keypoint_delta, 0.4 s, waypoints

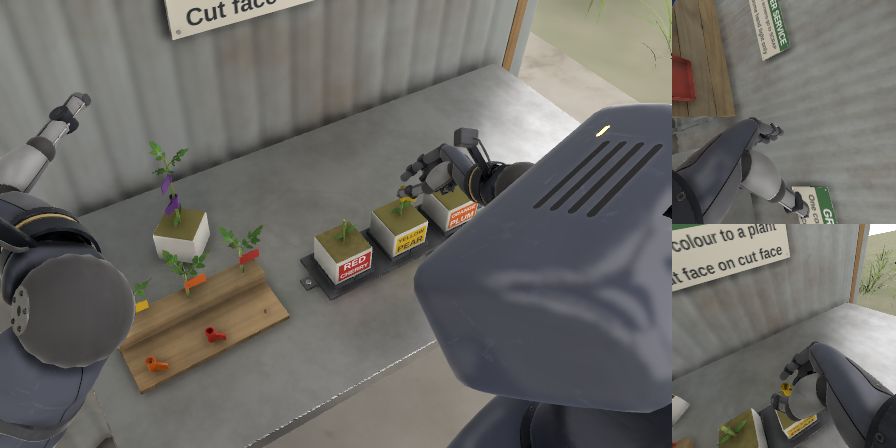R 130 704 747, -73 66 14, 19 0 98, 11, tips 15 29 124, 15 66 125, 7 43 73, -10 41 63, -21 39 57. L -262 350 439, 0 -11 99, 93 -38 -4, 96, tips 15 12 123, 21 -106 124, 4 -106 125, -13 -107 122, -28 -104 102. Camera 858, 2 73 68, 100 -2 0

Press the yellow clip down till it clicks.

R498504492499500496501500504t499499500i500500500m500500501r500499502l500500502 L500499500
